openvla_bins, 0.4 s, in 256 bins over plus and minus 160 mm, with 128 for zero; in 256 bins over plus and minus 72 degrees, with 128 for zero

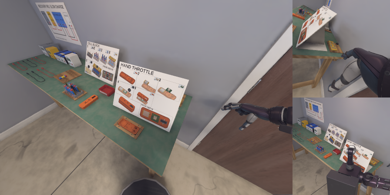R 392 93 444, -27 61 74, -31 -79 53, 81, tips 13 -10 103, 19 89 104, 5 90 105, -8 34 56, -18 33 50. Base. Camera 527, 0 -72 -70

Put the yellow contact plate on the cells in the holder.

108 106 161 124 135 145 224 128 135 128 129 121 129 128 122 128 128 128 128 128 128 128 128 128 128
